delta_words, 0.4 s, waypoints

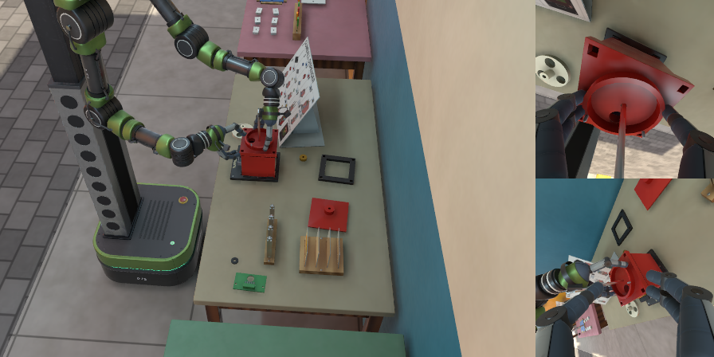R -103 1282 1343, 67 62 41, -38 76 -53, 58, tips 0 -38 145, 12 37 147, -12 37 146. L -22 1371 1474, -25 97 -4, 23 2 -97, 102, tips 0 59 146, 12 -59 147, -12 -62 147. Base. Camera 1538, 0 74 68, 100 0 0

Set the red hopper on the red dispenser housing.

R away 1 open 1t500500500i500500500m500499500 L down 8 tipnear 1 close 14t500463498i500527501m500533500 B500500500
